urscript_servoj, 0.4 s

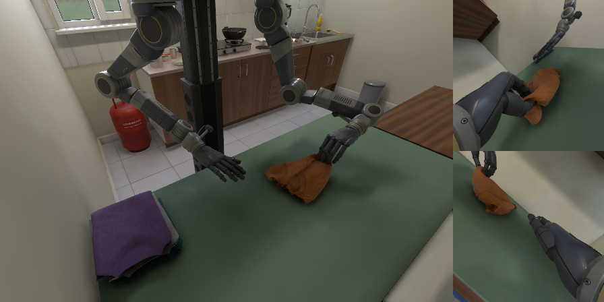R joints -40 -49 5 105 69 19 -55, 297 -150 819, 46 13 -88, 85 23 48, 30, tips 56 104 74, 26 143 97, 5 153 102, -17 145 97, -40 123 85. L joints 32 29 -14 53 72 -106 -106, 453 178 864, 0 -52 -85, 0 85 -52, 1, tips 15 -41 123, 20 -57 125, 5 -57 125, -13 -52 122, -28 -54 109. Torso joints 658. Base. Camera 748 -432 1354, -66 43 -61, 56 83 -2
servoj([-0.6941, -0.8608, 0.0863, 1.8350, 1.2096, 0.3316, -0.9670]) # right
rq_move(176) # right
set_thumb([0.056, 0.104, 0.074]) # right
set_index([0.026, 0.143, 0.097]) # right
set_middle([0.005, 0.153, 0.102]) # right
set_ring([-0.017, 0.145, 0.097]) # right
set_little([-0.040, 0.123, 0.085]) # right
servoj([0.5545, 0.5045, -0.2508, 0.9295, 1.2523, -1.8415, -1.8498]) # left
rq_move(253) # left
set_thumb([0.015, -0.041, 0.123]) # left
set_index([0.020, -0.057, 0.125]) # left
set_middle([0.005, -0.057, 0.125]) # left
set_ring([-0.013, -0.052, 0.122]) # left
set_little([-0.028, -0.054, 0.109]) # left
set_torso([0.658])
set_base([0.000, 0.000, 0.0000])

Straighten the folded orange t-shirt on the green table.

rq_move(177) # right
set_thumb([0.055, 0.104, 0.075]) # right
set_index([0.026, 0.143, 0.096]) # right
set_middle([0.004, 0.153, 0.102]) # right
servoj([0.5760, 0.5150, -0.2803, 0.9144, 1.1626, -1.8081, -1.8839]) # left
rq_move(255) # left
set_thumb([0.017, -0.055, 0.117]) # left
set_index([0.020, -0.048, 0.121]) # left
set_middle([0.005, -0.052, 0.123]) # left
